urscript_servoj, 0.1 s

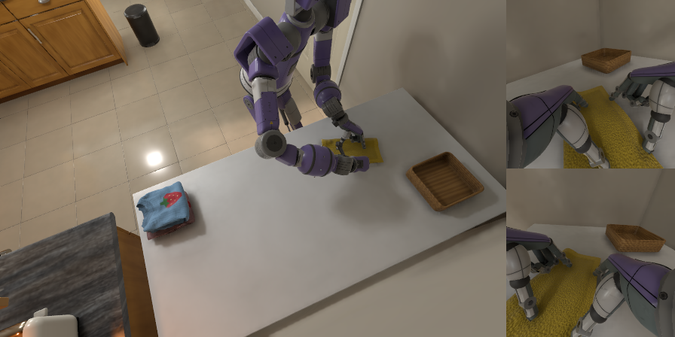R joints 75 47 -83 84 105 -34 -16, 476 -101 817, -29 35 -89, 77 64 0, 72, tips 15 -12 123, 15 106 124, 6 44 74, -10 40 66. L joints 25 1 -47 106 -33 -83 93, 427 -42 821, 29 -33 -90, -77 -64 -1, 72, tips 15 13 123, 15 -106 124, 6 -43 74, -10 -41 66. Torso joints 468. Base. Camera 565 -756 1833, -37 30 -88, 75 66 -9
servoj([1.3101, 0.8117, -1.4456, 1.4747, 1.8326, -0.5979, -0.2730]) # right
rq_move(64) # right
set_thumb([0.015, -0.012, 0.123]) # right
set_index([0.015, 0.106, 0.124]) # right
set_middle([0.006, 0.044, 0.074]) # right
set_ring([-0.010, 0.040, 0.066]) # right
servoj([0.4420, 0.0148, -0.8249, 1.8549, -0.5827, -1.4417, 1.6228]) # left
rq_move(64) # left
set_thumb([0.015, 0.013, 0.123]) # left
set_index([0.015, -0.106, 0.124]) # left
set_middle([0.006, -0.043, 0.074]) # left
set_ring([-0.010, -0.041, 0.066]) # left
set_torso([0.468])
set_base([0.000, 0.000, 0.0000])

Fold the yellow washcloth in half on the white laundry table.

servoj([1.3012, 0.8076, -1.4368, 1.4665, 1.8463, -0.5980, -0.2904]) # right
set_thumb([0.015, -0.013, 0.123]) # right
set_middle([0.006, 0.043, 0.074]) # right
servoj([0.4410, 0.0151, -0.8248, 1.8512, -0.5835, -1.4377, 1.6254]) # left
rq_move(65) # left
set_index([0.015, -0.105, 0.124]) # left
set_middle([0.007, -0.043, 0.074]) # left
set_ring([-0.010, -0.040, 0.065]) # left
